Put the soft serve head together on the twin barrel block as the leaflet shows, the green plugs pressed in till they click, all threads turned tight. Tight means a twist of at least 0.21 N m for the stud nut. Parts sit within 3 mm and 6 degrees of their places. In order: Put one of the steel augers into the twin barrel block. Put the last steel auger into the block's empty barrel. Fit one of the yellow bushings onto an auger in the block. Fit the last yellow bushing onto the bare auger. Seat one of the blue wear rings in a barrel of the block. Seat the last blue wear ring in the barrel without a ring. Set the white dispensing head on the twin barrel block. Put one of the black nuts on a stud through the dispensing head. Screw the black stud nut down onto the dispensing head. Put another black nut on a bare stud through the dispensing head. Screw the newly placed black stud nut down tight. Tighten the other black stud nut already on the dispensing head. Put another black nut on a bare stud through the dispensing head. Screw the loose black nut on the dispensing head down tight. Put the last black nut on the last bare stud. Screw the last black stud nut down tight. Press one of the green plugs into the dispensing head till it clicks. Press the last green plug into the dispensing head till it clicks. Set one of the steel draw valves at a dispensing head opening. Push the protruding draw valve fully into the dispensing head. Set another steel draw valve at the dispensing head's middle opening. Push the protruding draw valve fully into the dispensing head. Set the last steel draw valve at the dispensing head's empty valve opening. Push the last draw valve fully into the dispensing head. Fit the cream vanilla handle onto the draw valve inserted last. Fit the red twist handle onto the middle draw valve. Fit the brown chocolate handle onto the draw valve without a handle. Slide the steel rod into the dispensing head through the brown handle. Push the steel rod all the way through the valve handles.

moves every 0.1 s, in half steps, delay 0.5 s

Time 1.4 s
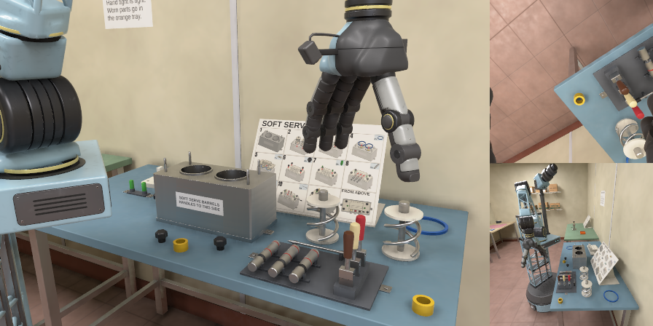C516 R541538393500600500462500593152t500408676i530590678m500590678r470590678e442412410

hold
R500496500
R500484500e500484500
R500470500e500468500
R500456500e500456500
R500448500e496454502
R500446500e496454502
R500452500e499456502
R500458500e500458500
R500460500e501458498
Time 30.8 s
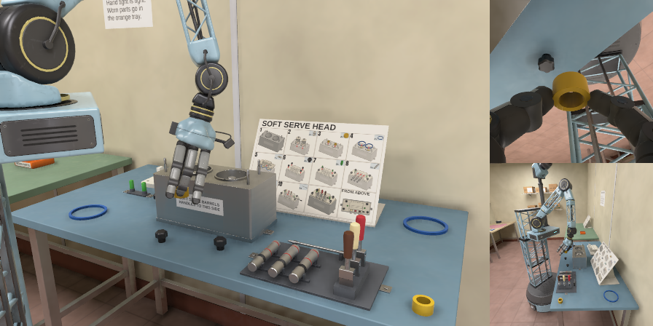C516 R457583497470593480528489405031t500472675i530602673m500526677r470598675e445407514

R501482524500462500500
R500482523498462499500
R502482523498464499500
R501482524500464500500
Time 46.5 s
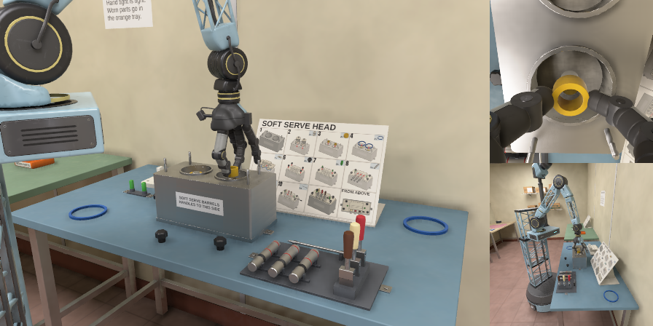C516 R489580522500600503549497587029t500472675i530595676m500524677r470594676e459402496

R500500500500502500500t500513496m500480493
R501500498t500504499m500493498
R500498500t500499500m500500501
Rm500500499
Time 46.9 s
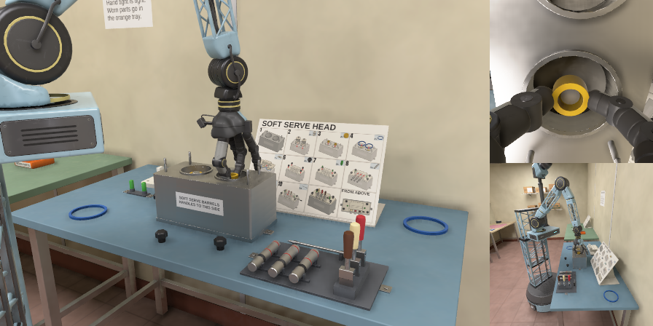C516 R489584523500600503549497587029t500472675i530595676m500524677r470594676e461405498

Rt500499500m500500499
R499498497t500499500
R499496497t500496500m500502500
R501494498t500492500i500510495m500506500r500510495
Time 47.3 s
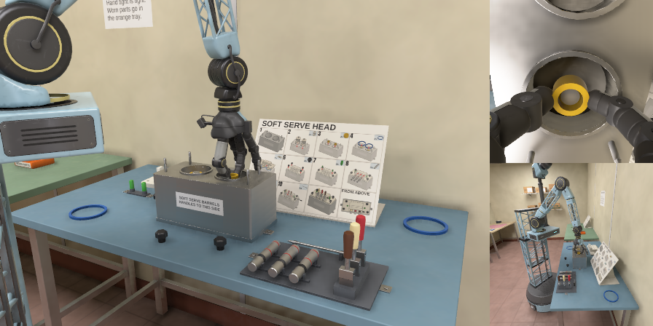C516 R489584523501600503550497586030t500472675i530595676m500525678r470594676e461405498

R500492500t500491500i500517491m500507500r500520489
R498490499t500490500i500522486m500505500r500520488
R497480498t500491501i500517488r500518488
R497472498t500492501i500511491r500511492
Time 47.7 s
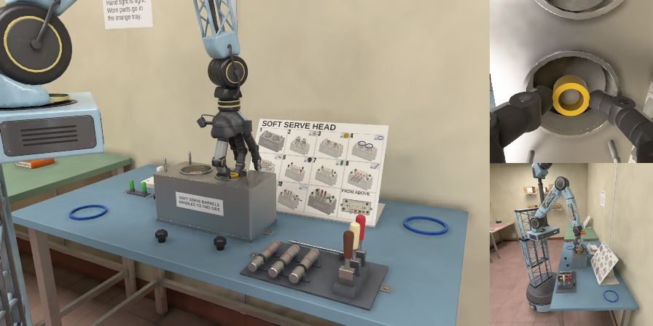C516 R489583523501600503550497586033t500471675i530595676m500527678r470594676e461404497

R496470500i500507494m500500501r500507494
R497474501t500498501r500504497
Rt500503500
R502494501t500505500
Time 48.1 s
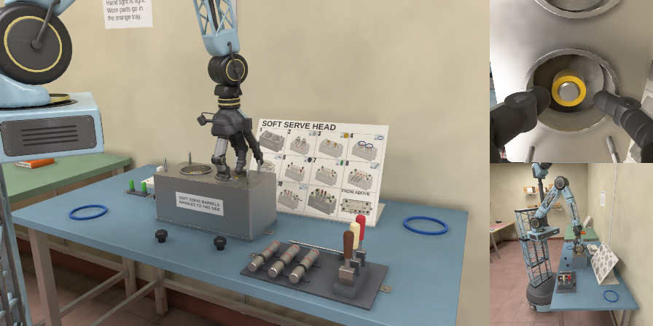C516 R489582523501600503550497586045t500466675i530614665m500534678r470614665e459403496

Ri500501499
hold
hold
Rt500493503m500508502
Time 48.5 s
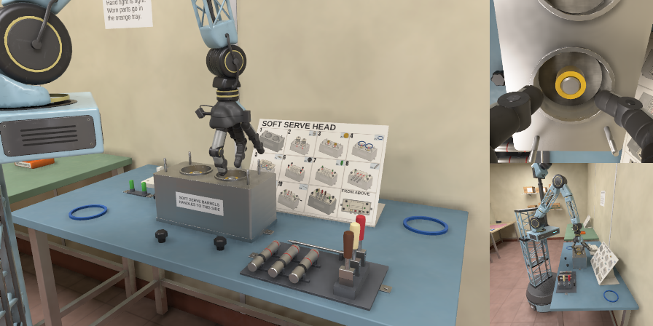C516 R488576523501600503550497587051t500459676i530623658m500534678r470624658e455399494

Rt500474506m500526504
Rt500456503m500542502
Rt500453497m500541498
Rt500469495m500531495
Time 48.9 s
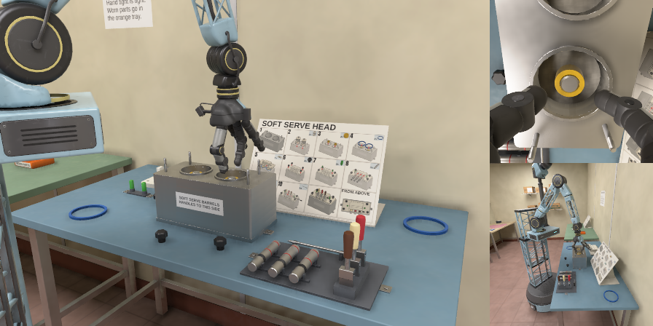C516 R489576523501600503550497586047t500463676i530624657m500534678r470625657e455399494

Rt500484496
Rt500491497
hold
R496498500t500499499m500498500
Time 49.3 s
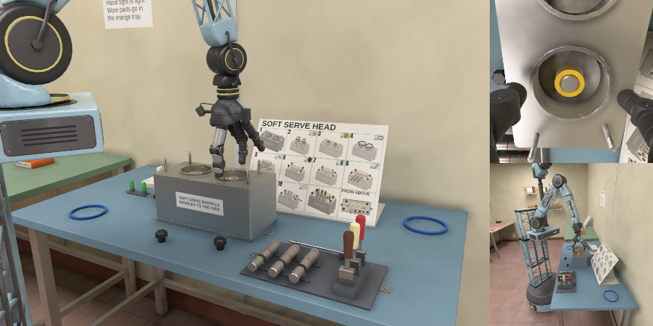C516 R489576523501600503550497586125t500425681i530625657m500574682r470625657e455399494

R479492508t500505500m500495500
R456486517t500508500m500492500
R443484523t500510500m500491500
R441484522t500510499m500490500
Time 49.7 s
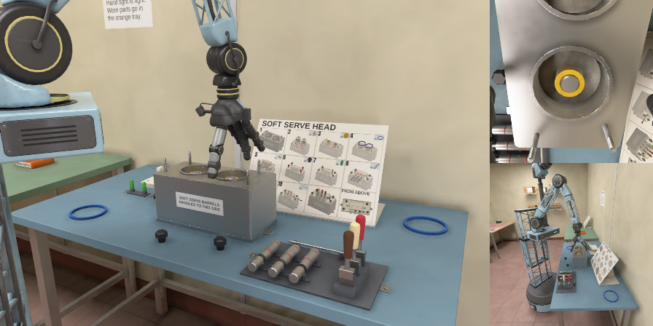C516 R489576523501600503550497586152t500408676i530625657m500590678r470625657e455399494

R442484520t500509499m500490499
R441484522499498502500t500507499m500490499
R440484521t500506500m500490500
R441484522t500506500m500490500
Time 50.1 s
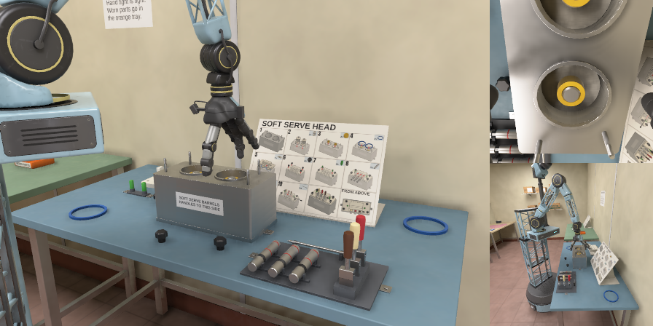C516 R481573526501600503550497586141t500416677i530625657m500581678r470625657e449397495

R441484519t500507500m500489501
R441484519t500508500m500489500
R442486518t500509500m500488500
R441486519498500499500t500509500m500489499
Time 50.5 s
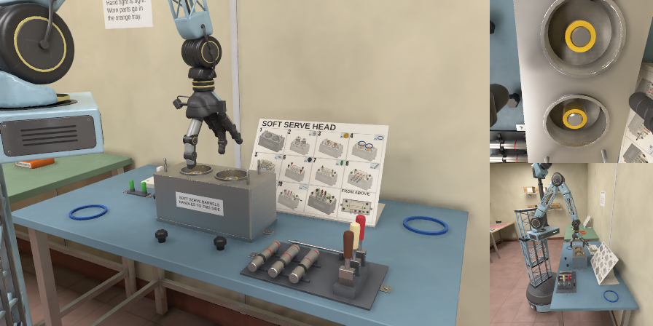C516 R470571529500600503549497587120t500425676i530625657m500569678r470625657e442394497

R439486518t500509500m500489494
R439486518t500509500m500489489
R441496515499500502500t500509499m500489485
R441508515t500509499m500490488
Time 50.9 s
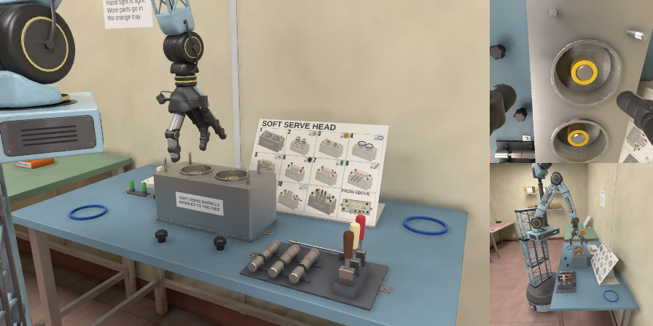C516 R457567534500600503550497587096t500434676i530625657m500554678r470625657e430391498

R442520513t500509496m500491493
R445528513t500510492m500491498
R445532508t500511488m500490500
R445532508t500510486m500495500
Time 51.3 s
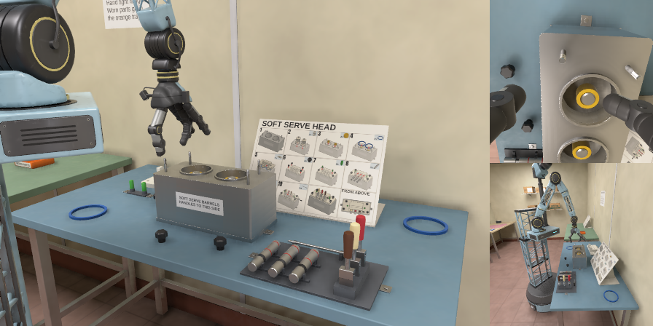C516 R444565537501600502550498587070t500444676i530625657m500538667r470625657e420389498

R445532508t500510490m500495500
R445532508t500509494m500496499
R445532505t500507499m500497500
R445532505t500506500m500498500
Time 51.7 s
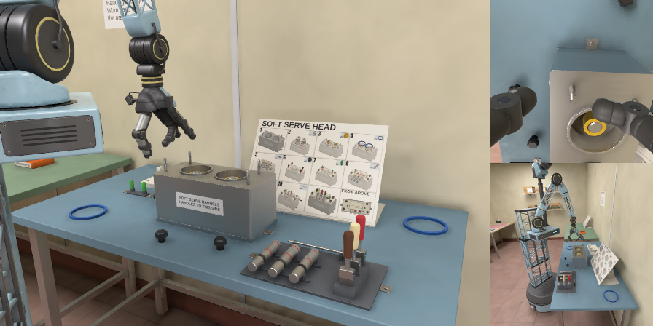C516 R432570540501600501550499587045t500458668i530625657m500526660r470625657e415392505

R446532504t500506501
R446532504499500502500t500506500
R444530503t500505500
R444530503t500500499m500498499
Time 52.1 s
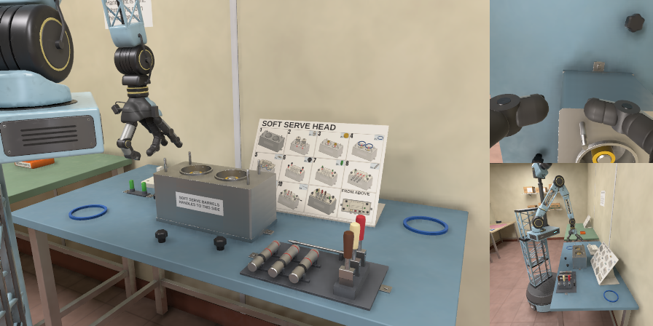C516 R421577542501600501550499587029t500469657i530625657m500521660r470625657e410396512

R444532503t500502498i500496503m500494497r500497502
R444532503t500502500i500501500m500501500r500500499
R445532501t500502500i500500501m500499500r500499500
R443532500t500501501i500502498m500503502r500502498
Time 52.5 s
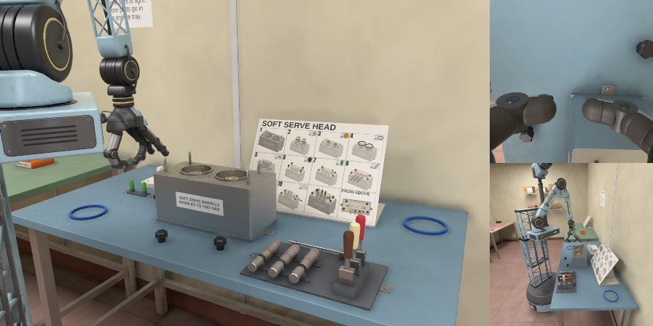C516 R411583542500600501550499587022t500475658i530625657m500520660r470625657e405400517

R444532498m500502501r500501500
R446530499500500500500i500501499
R444530498i500503497r500501500
R444532498i500503497
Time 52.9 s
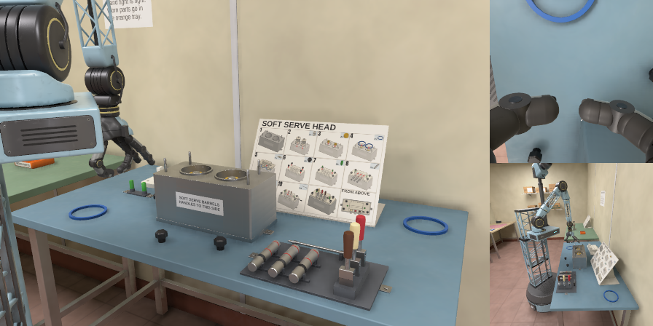C516 R398590543500600501550499587018t500477657i530624657m500518659r470623658e396407525

R444532498i500505496
R444532498i500503497
R444532495i500505496
R446530496i500505496
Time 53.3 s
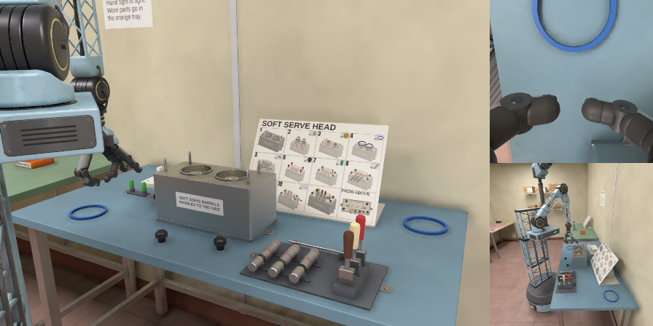C516 R387597542500600500550500587019t500477658i530621660m500520660r470625657e387413530

R447528498
R454526497499500502500i500502498
R472516496
hold
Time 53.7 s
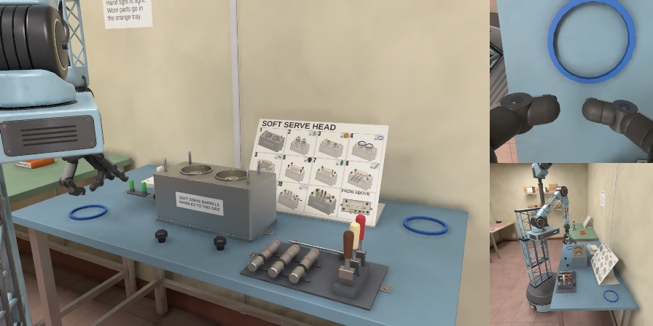C516 R375604542500600500550500587019t500477658i530621660m500520660r470624658e378419534

hold
hold
R499526502
R497550501
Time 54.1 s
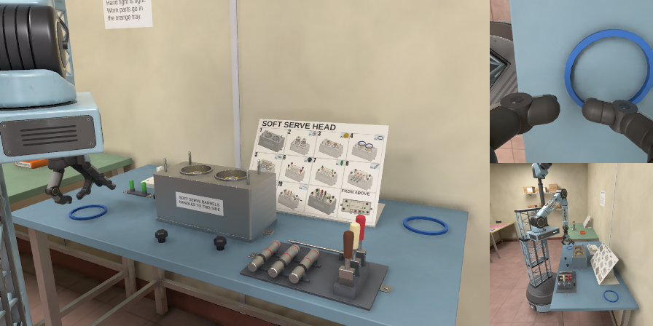C516 R366609541500600499550500587019t500477658i530625657m500520660r470624658e370424535

R498558499
R498546499
R498540499
R500536500
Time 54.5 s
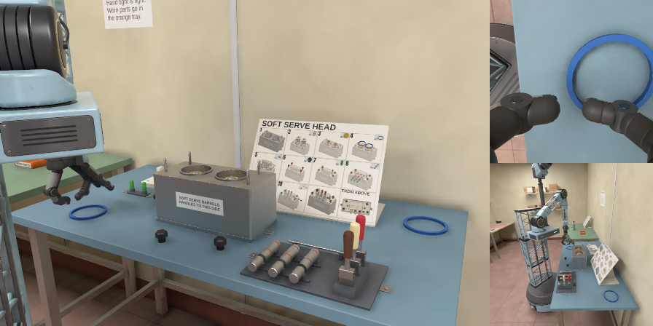C516 R366610541500600500550500587019t500477658i530625657m500520660r470624658e371426537

R502522501
hold
hold
R500504500t500501501m500499501
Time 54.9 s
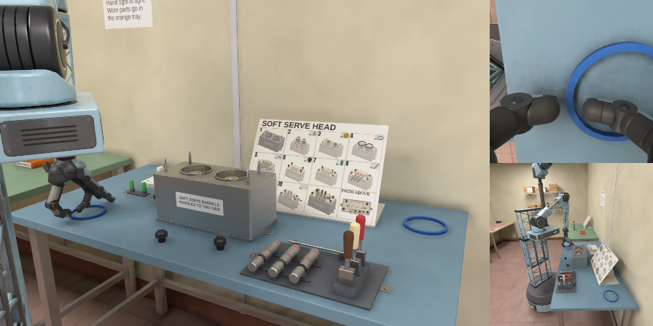C516 R365620541500600499550501587019t500477658i530625657m500520660r470624658e371434542

Rt500504501m500496501
hold
Rt500504501m500496501
Rt500503501m500496501
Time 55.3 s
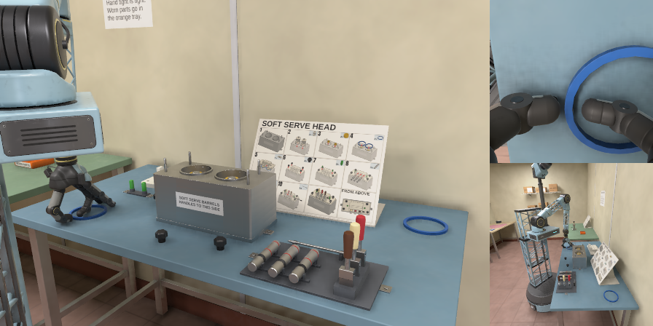C516 R365623542500600499550501587019t500478657i530625657m500520659r470624658e372439545

Rt500503501m500496501
Rt500503500m500496500
Rt500504500m500496500
Rm500496501
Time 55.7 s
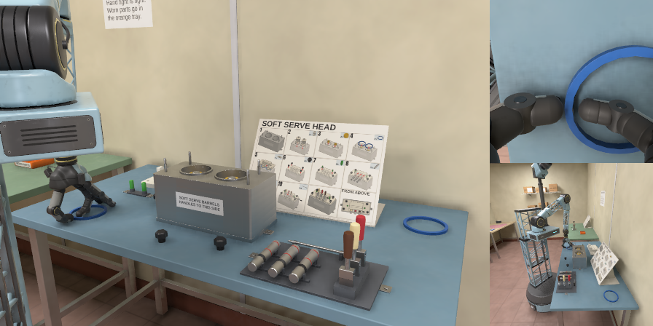C516 R365623542500600499550501587011t500481657i530625657m500516659r470624658e372439545

Rt500500499m500498499r500501499
Rt500505497i500495505m500490494r500498502
Rt500510494i500493506m500483489r500494505
Rt500512493i500493506m500482488r500491507
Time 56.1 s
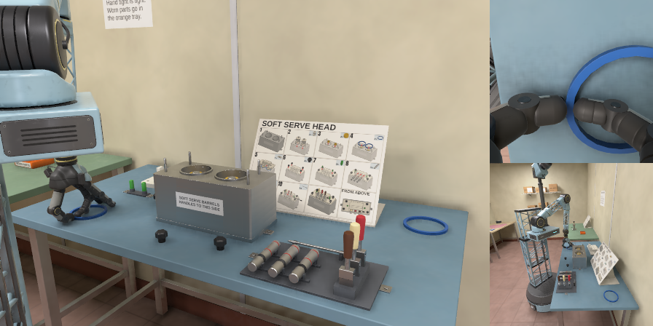C516 R365623541500600499550501587004t500484657i530625657m500511659r470624658e372439545

Rt500512494i500492506m500481489r500491507
Ri500492506m500481488
Rt500512493i500492506m500480488r500492506
Ri500492506r500492506
hold
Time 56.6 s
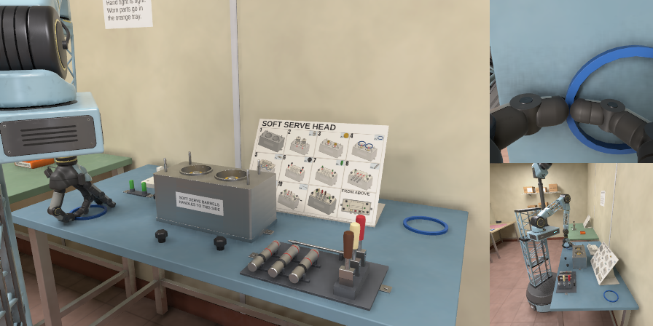C516 R365624542500600500550500587000t500486656i530622660m500509658r470622660e372439545

R499498497
R499492497i500492506r500492506
R499486497
R500482496i500492505r500492505
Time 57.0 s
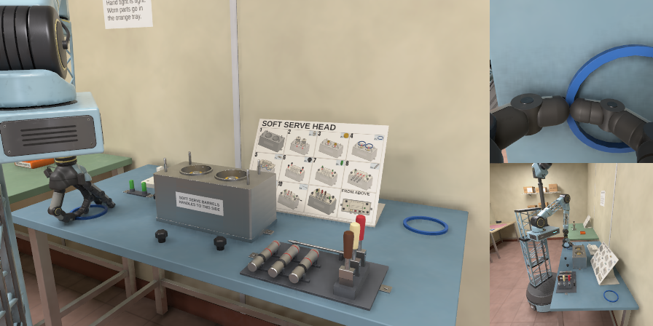C516 R366623542501600501550499587000t500486657i530618662m500509659r470618662e371439545

R506474499i500492505r500492505
R516464501500500500500i500492505r500492505
R537452505t500513492i500492505r500492505
R558444506i500492504
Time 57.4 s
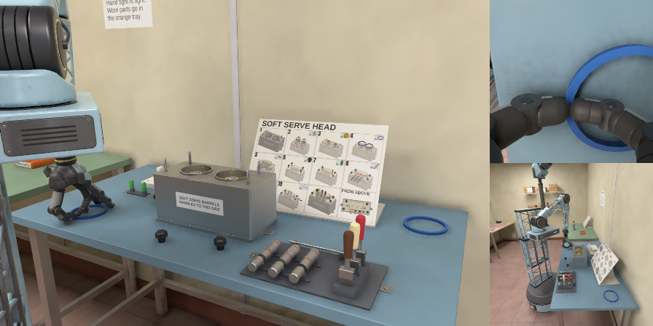C516 R365622542501600501550499587000t500486657i530614666m500509659r470614666e371437544

R574436506500500500500
R581432506501500498500i500496502
R582430504501500498500i500495502
R583428503501500498500
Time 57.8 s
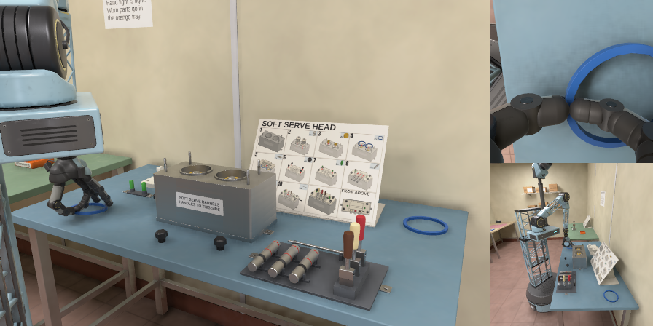C516 R368616542500600500550500587000t500486657i530606671m500508659r470606671e374430541

R583428500501500498500
R584428498
R583428496501500498500
R583428496
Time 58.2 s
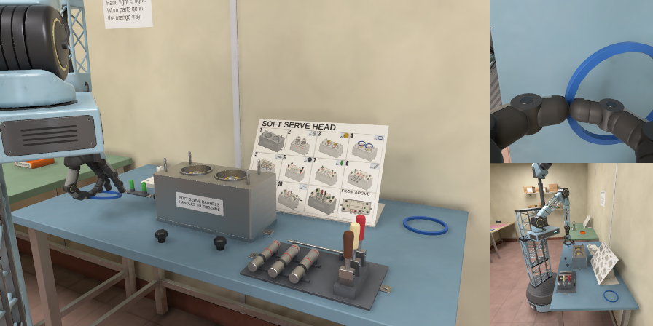C516 R383603543501600501550499587000t500486658i530600674m500508659r470602674e387417533

R581428492501500498500
R583428488
R586434483501500498500i500499501m500480485
R592446478502500497500
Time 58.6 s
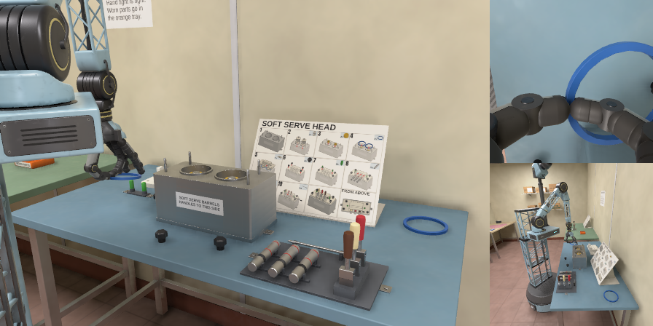C516 R400588543501600503549497587000t500486657i530596675m500509660r470601674e398403521

R594468471e538478458
R595488465501500498500e549490474
R597504462e560502488
R598516457501500498500e565508498
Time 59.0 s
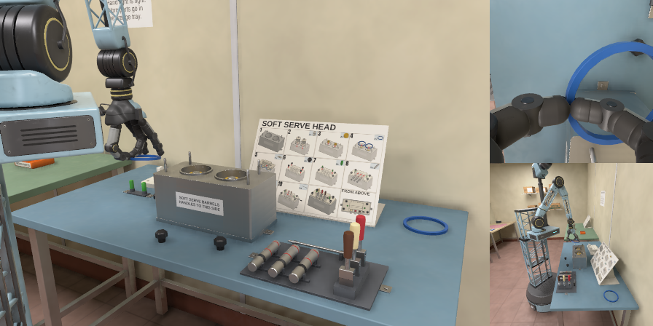C516 R417573542501600504549496587000t500486657i530596676m500509660r470601674e407392506

R584532461502502497500e569520510
R567546469e577530520
R548552476501500498500e578536523
R531550484
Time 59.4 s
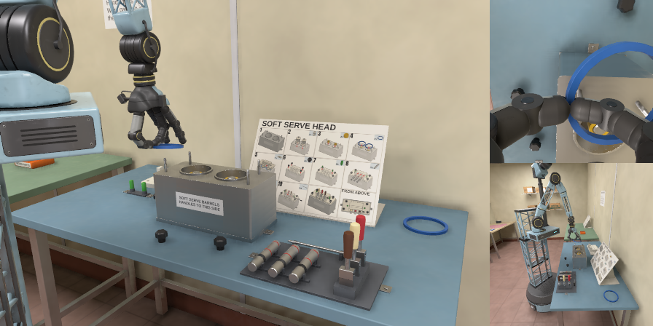C516 R437567536502600506549494587000t500486657i530595676m500509660r470601674e418389499

R515536491
R507516497
hold
hold
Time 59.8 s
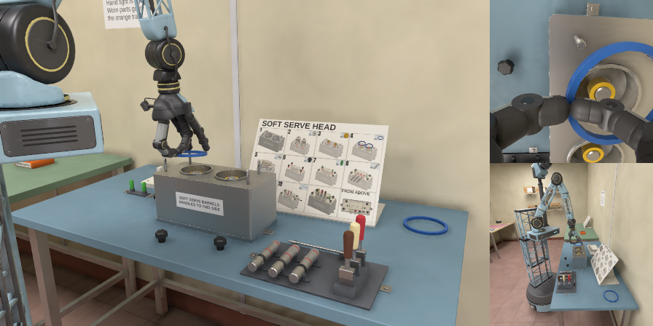C516 R453574528503600506550493586000t500486657i530595676m500509660r470601674e434394502

R498500499
R498504499506500499500
R499504497511500497500
R501506494514500497500
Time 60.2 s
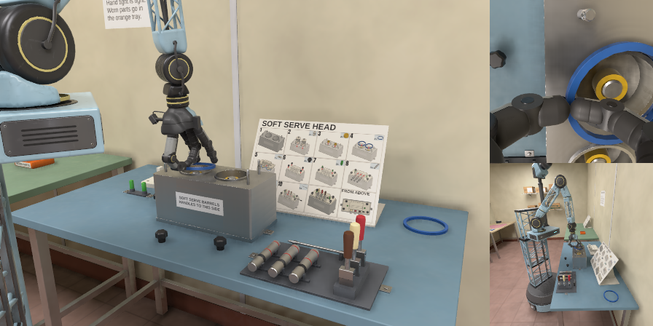C516 R456581527504600507549492587000t500486657i530595676m500509660r470601674e441398504

R499506494515500498500
R498508499514500497500
R500508500511500497500
R497510501
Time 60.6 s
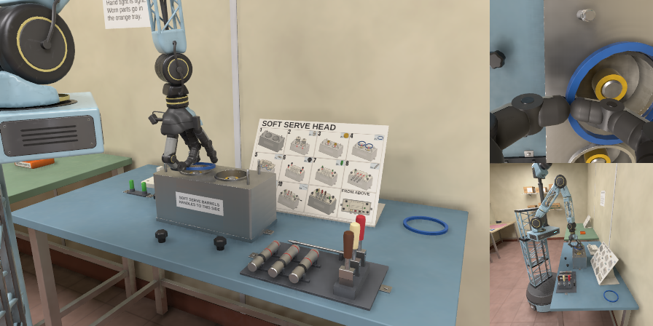C516 R456581527504600509549490586000t500486657i530595676m500509660r470601674e446398501

R498514499
hold
R501504498
R501502498
